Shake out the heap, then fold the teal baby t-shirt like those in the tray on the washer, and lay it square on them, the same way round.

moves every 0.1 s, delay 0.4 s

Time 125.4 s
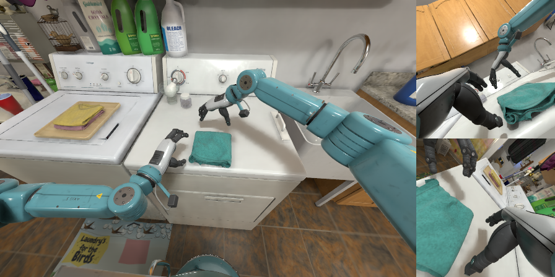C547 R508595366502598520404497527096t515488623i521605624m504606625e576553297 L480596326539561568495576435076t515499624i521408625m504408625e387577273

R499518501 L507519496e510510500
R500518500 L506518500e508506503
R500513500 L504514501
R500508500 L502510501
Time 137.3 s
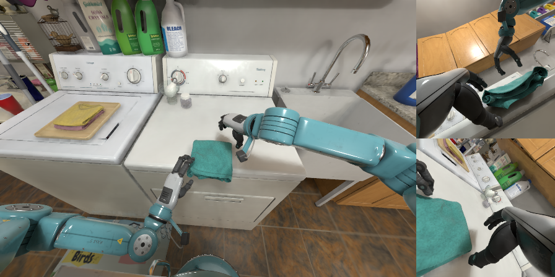C547 R522591338501595531449474582076t515501624i521593625m504592625e604561283 L486610313540545580496588453076t515499624i521408625m504408625e395592267

R505503494504509513500
R505503494504509513500
R504503493504509513500
R503503493504510513500
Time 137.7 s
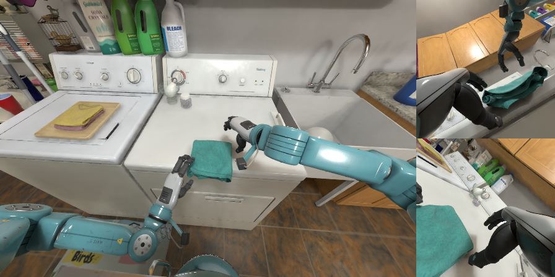C547 R523591335489592537468462586076t515501624i521593625m504592625e607568278 L486609313540545580496588453076t515499624i521408625m504408625e395592267

R503503493505510512500e500516487
R502504492506509511500
R502505491507507509500
R501506490511504505500
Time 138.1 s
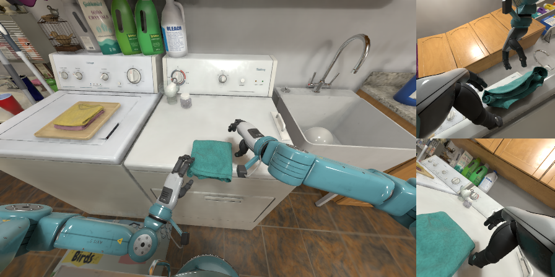C547 R525592332477587544488452587076t515501624i521593625m504592625e609575271 L486609313540545580496588453076t515499624i521408625m504408625e395592267

R500506489515502501500
R498507487517500499500
R497508485517500499500
R495510480517500499500e498516481
